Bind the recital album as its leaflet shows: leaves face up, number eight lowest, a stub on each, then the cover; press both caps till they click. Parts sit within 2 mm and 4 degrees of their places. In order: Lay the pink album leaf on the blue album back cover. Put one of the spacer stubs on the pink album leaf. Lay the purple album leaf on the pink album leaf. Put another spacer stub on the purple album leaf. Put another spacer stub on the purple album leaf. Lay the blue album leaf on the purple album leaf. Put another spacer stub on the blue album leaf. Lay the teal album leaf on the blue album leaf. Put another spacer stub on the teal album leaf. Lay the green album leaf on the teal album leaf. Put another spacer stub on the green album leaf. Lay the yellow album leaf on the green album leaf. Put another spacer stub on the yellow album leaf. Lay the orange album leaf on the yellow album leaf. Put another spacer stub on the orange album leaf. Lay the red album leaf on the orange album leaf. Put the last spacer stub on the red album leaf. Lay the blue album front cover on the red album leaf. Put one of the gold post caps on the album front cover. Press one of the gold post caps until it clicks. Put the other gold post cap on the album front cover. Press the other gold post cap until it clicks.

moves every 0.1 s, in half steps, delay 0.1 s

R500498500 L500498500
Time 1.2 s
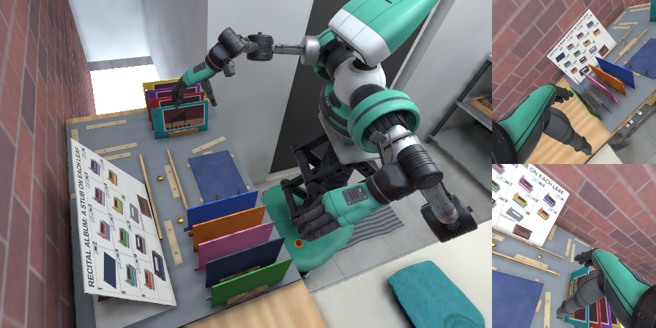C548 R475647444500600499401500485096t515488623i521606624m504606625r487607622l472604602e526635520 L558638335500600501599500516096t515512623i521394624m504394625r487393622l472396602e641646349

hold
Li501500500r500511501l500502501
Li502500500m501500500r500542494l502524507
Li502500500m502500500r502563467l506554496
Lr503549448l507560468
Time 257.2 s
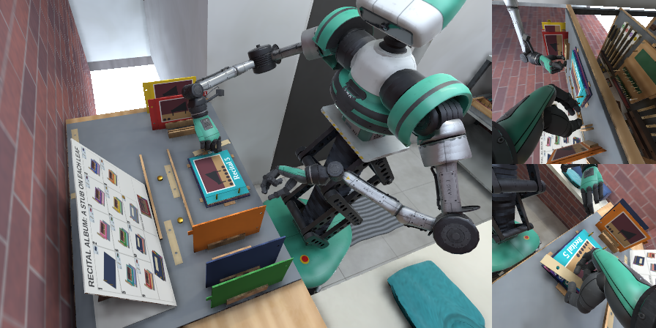C548 R488701447499600502558502418009t518530607i518563608m506545563r490543555l478542551e531646521 L539695395437563454566513426012t515466625i523440626m506439625r490460566l479461559e647652344

R515494458e495500480 L515496452545458521500
R515496458501504501500 L515496452546456522500
R515496458 L517496451548456521500
R516496459501504501500 L517494451546456519500
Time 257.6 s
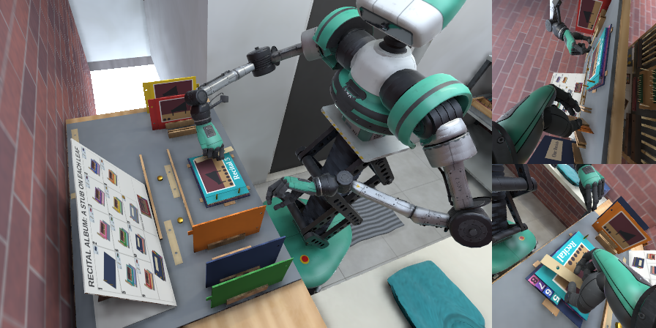C548 R491701437498600504555504417009t518530607i518563608m506545563r490543555l478542551e530646516 L543695385441569459580545460012t515466625i523440626m506439625r490460566l479461559e661653350

R516496459501504501500 L517494448546456519500
R516496459499506501500 L518494447548456521500
R516496459499506501500 L518492447546456522500
R516494459500504500500 L518492447546456522500
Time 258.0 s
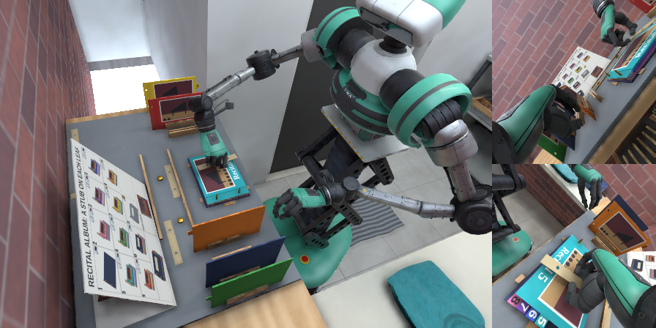C548 R494700428498600504552505415009t518530607i518563608m506545563r490543555l478542551e530647512 L547694374442574467578563505012t515466625i523440626m506439625r490460566l479461559e673656362

R515492458500504500500 L518492444546458522500
R516494459499506501500t499507496 L518492441546458522500e517516561
R516492459499508501500 L520490440546458522500e510516557
R516490459500506500500 L520488440546458525500e506518555
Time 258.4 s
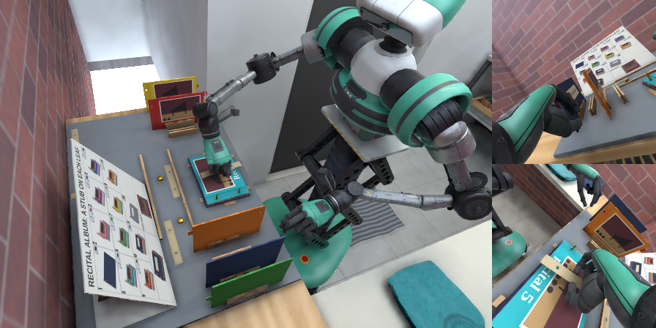C548 R498699419498600504549504413009t518530607i518563608m506545563r490543555l478542551e530648507 L551692362438574475558565549012t515466625i523440626m506439625r490460566l479461559e679660376

R515490461499506499500 L520486437546458525500
R514488459497508500500 L520484434545460526500
R512488461497508500500 L518482433543460528500
R512488461497506500500 L517480431542460529500
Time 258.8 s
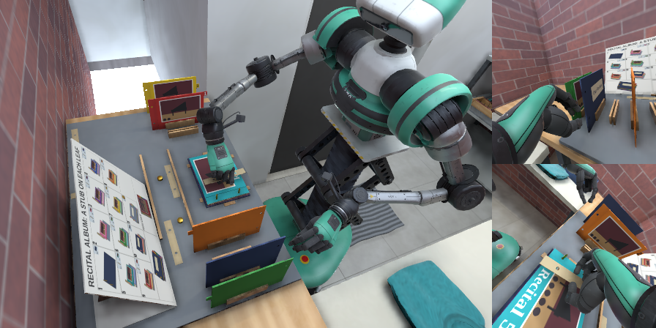C548 R501697410498600503544503410009t517530607i518563608m506545563r490543555l478542551e530648502 L555689348431569480526550583012t515466625i523440626m506439625r490460566l479461559e679663386

R511488465497506500500 L514476428542460532500e475524529
R509490469497506500500 L513474427540460533500e467526523
R506494475497506500500 L509470428536460535500e457532527
R505496479497504497500 L506470431532460536500e449536524
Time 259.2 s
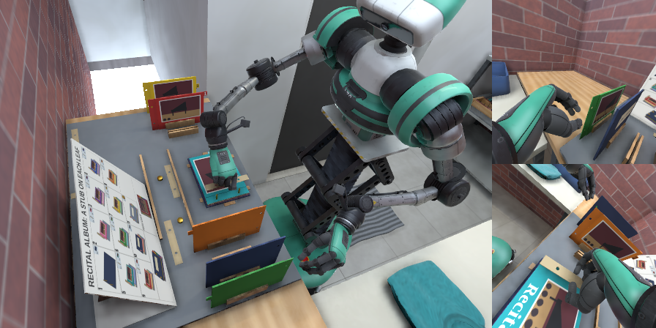C548 R503695403499600501540502408009t517530607i518563608m506545563r490543555l478542551e530648497 L558684332421557477489523597012t515466625i523440626m506439625r490460566l479461559e674668393

R503500486499504499500 L503470442526466533500e458526502
R502502490 L499476459518474527500e469516491
R503502494 L499484476510484516500
L500492489
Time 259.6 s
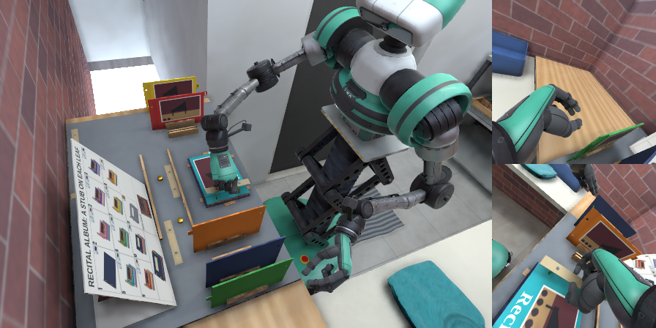C548 R504696400500600500538501407009t517530607i518563608m506545563r490543555l478542551e531648494 L558678321416543468464501593012t515466625i523440626m506439625r490460566l479461559e666673393

L500496497500498500500
hold
hold
hold
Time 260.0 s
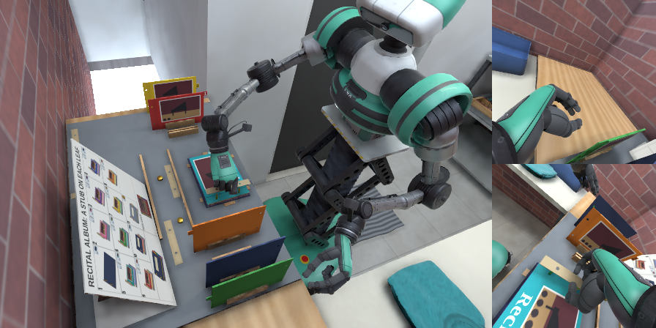C548 R504696400500600500538500407009t517530607i518563608m506545563r490543555l478542551e531648494 L558678320416542466463500593012t515466625i523440626m506439625r490460566l479461559e664674393

R500498500
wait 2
R501508499499498499500
R503518497500498497500
R501520499
R501516499
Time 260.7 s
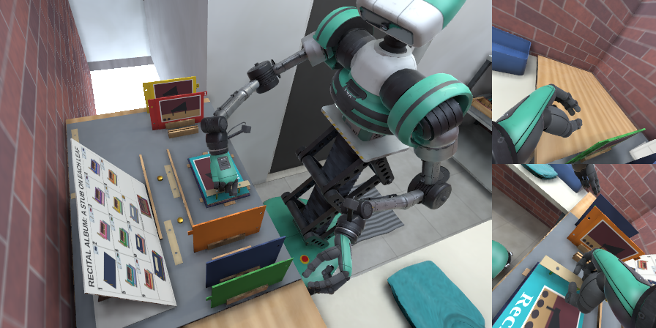C548 R504698399501600500539500408009t517530607i518563608m506545563r490543555l478542551e531649493 L558678320416542466463500593012t515466625i523440626m506439625r490460566l479461559e664674393

R503512500
R501510501
hold
R500500500
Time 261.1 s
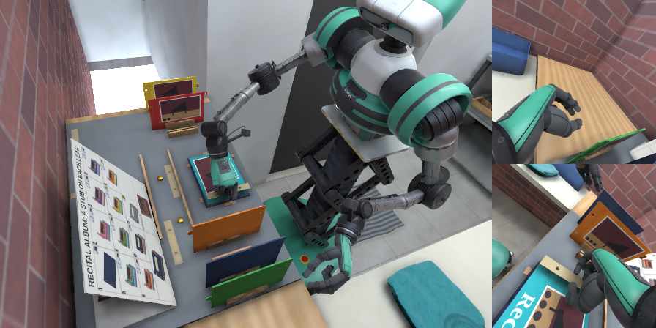C548 R505702399501600501539500408009t517530607i518563608m506545563r490543555l478542551e532650493 L558678320416542466463500593012t515466625i523440626m506439625r490460566l479461559e664674393

hold
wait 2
R500500500501498499500
R500504500
R501506499
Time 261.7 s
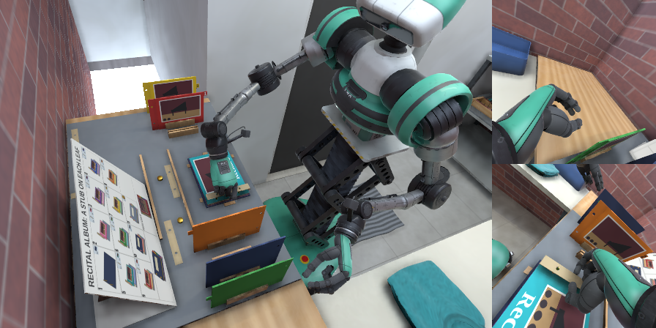C548 R505702399501600501539500408009t517530607i518563608m506545563r490543555l478542551e532650492 L558678320416542466463500593012t515466625i523440626m506439625r490460566l479461559e664674393

R500508500
R500512500
R500514500
R500510500
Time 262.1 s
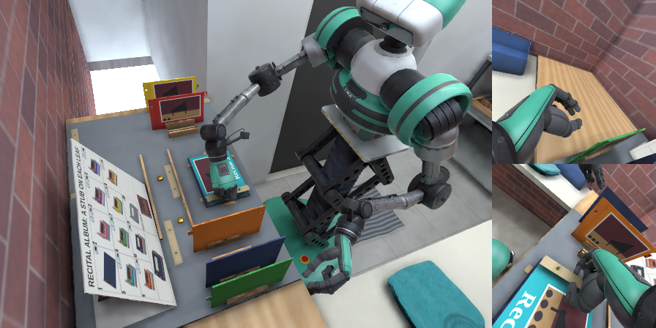C548 R505705399502600501539500408009t517530607i518563608m506545563r490543555l478542551e533650491 L558678320416542466463500593012t515466625i523440626m506439625r490460566l479461559e664674393

hold
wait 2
Rt500504498i501496498
Rt500499500i500499500
Ri500501500
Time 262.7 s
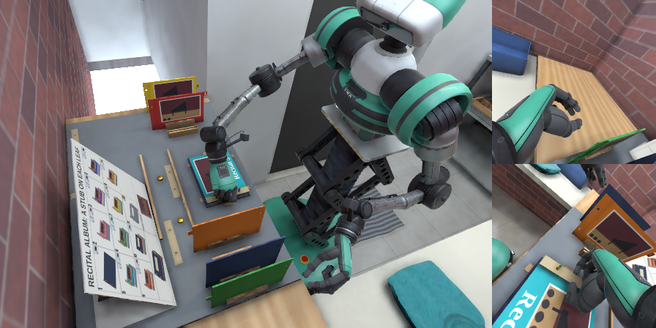C548 R505706399501600501539500408009t517530607i518563608m506545563r490543555l478542551e533651491 L558678320416542466463500593012t515466625i523440626m506439625r490460566l479461559e664674393

Rt500498500i500502500
Rt500497500i500504500m500500501
Rt500495501i499506500m500499505r500499502l500499501
Rt500496500m500498507r500498506l501498505
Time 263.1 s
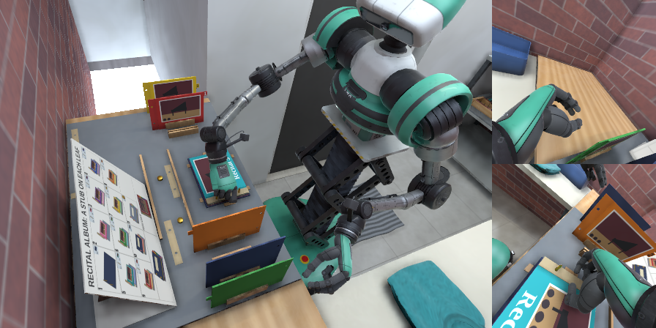C548 R505706399502600501539500408013t517527607i518566608m506544564r490543556l478542551e533651491 L558678320416542466463500593012t515466625i523440626m506439625r490460566l479461559e664674393

Rm500499507r500498504l501499504
Rm500500505r500498506
Rm500501504r500499505l501498503
R501484501l501498503
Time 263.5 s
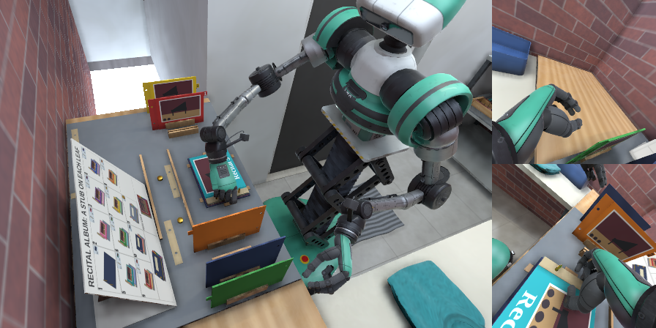C548 R505706399502600501539500408017t517524607i517570608m506543572r490540562l479540555e533651491 L558678320416542466463500593012t515466625i523440626m506439625r490460566l479461559e664674393

R501458501r500500502
R500432500r500500501l500500501e484480512
R500414500r500500501e480472511
R500414500l500501501
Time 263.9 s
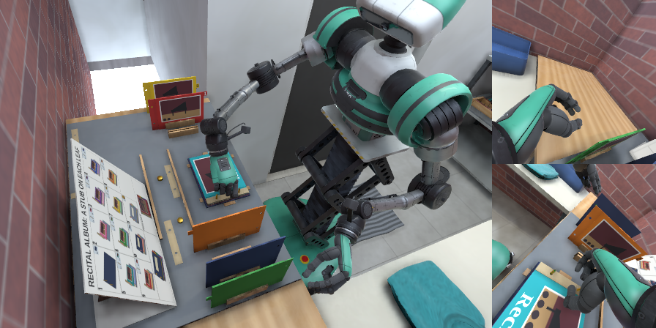C548 R505696399501600501539500408018t517524607i517570608m506544574r490540565l479538558e531649493 L558678320416542466463500593012t515466625i523440626m506439625r490460566l479461559e664674393

R500426500
R500450500
R500476500
hold
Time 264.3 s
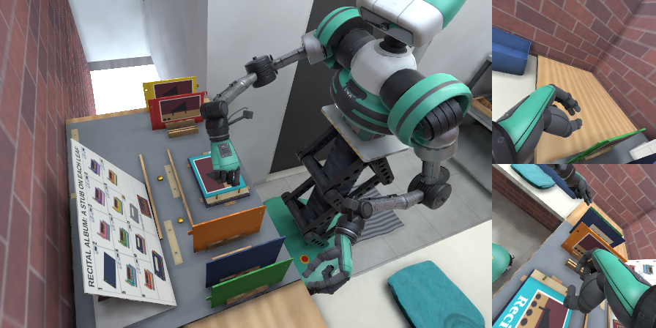C548 R505683399501600501539500408018t517524607i517570608m506544574r490540566l479539559e528644494 L558678320416542466463500593012t515466625i523440626m506439625r490460566l479461559e664674393

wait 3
Rt500500501i500501502m500500501
Rt501495509i500508511m499501512
Rt502482516i502522517m499510532
Rt499471515i503530512m499539546
